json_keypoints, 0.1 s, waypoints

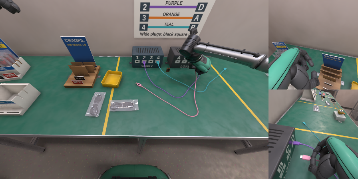R 638 -348 46, 42 -13 -90, -26 -97 1, 0, tips 18 40 107, 20 51 108, 7 45 63, -10 43 56, -22 42 51. L 547 336 321, 26 -34 -90, -78 -63 1, 5, tips 17 -32 107, 18 -61 108, 6 -44 74, -10 -40 66, -22 -39 59. Base. Head 0 35. Camera 192 0 389, 65 0 -76, 0 -100 0
{"right": {"points": [587.5, -332.9, 154.2, 640.4, -338.2, 46.1, 635.2, -357.5, 46.4], "thumb": [18.0, 40.1, 106.8], "index": [19.6, 51.1, 108.3], "middle": [6.8, 44.8, 62.6], "ring": [-10.0, 43.3, 55.8], "little": [-21.8, 41.7, 50.9]}, "left": {"points": [515.4, 376.0, 429.3, 537.4, 327.8, 320.9, 556.7, 343.4, 320.8], "thumb": [17.3, -32.5, 106.8], "index": [18.0, -61.1, 108.1], "middle": [6.4, -43.5, 74.1], "ring": [-10.0, -40.3, 66.1], "little": [-21.5, -38.9, 59.3]}, "base": [0.0, 0.0, 0.000], "head": [-0.001, 0.618]}

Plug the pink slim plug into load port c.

{"right": {"points": [589.9, -332.7, 154.2, 643.2, -338.0, 46.4, 638.0, -357.3, 46.6], "thumb": [18.9, 50.7, 100.3], "index": [21.7, 42.2, 101.4], "middle": [6.7, 43.8, 63.8], "ring": [-10.3, 42.9, 55.7], "little": [-21.1, 40.7, 51.7]}, "left": {"points": [514.9, 376.2, 428.6, 536.3, 327.9, 320.1, 556.6, 344.1, 320.0], "thumb": [18.0, -32.0, 106.4], "index": [17.7, -61.6, 108.3], "middle": [6.3, -43.7, 73.8], "ring": [-10.2, -40.2, 65.5], "little": [-21.0, -39.1, 59.1]}, "base": [0.0, -0.6, 0.000], "head": [-0.007, 0.602]}
